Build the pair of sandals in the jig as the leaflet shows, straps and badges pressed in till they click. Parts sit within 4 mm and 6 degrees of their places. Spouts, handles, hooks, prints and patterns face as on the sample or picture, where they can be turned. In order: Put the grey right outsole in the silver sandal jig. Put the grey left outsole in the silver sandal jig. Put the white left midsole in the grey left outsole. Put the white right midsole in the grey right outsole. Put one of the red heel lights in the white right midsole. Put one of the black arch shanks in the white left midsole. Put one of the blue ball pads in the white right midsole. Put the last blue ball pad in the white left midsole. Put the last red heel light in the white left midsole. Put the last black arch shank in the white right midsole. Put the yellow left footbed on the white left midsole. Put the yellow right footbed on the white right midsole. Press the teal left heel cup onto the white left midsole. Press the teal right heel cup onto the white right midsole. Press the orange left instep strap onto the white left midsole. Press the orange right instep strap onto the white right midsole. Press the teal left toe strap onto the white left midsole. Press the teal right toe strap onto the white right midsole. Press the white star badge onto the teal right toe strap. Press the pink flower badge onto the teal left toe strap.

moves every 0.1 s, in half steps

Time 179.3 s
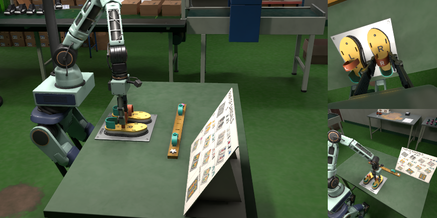C526 R451680603500600500487500401044e434557671

R500508500
R500512500
R500518500
R500520500
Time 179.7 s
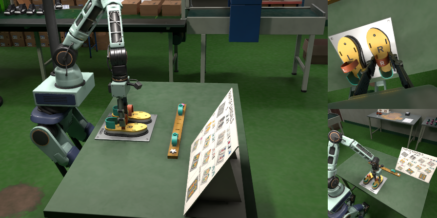C526 R451683603500600500487500401044e435558671

R500518500
R500510500
R500504500
hold
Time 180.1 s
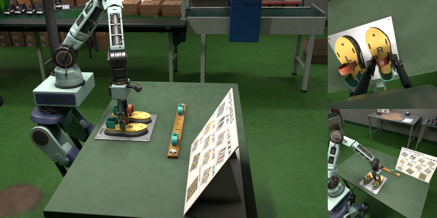C526 R451685603500600500487500401044e437559670

hold
R500512500
R500522500
R500528500
R502532500498500502500
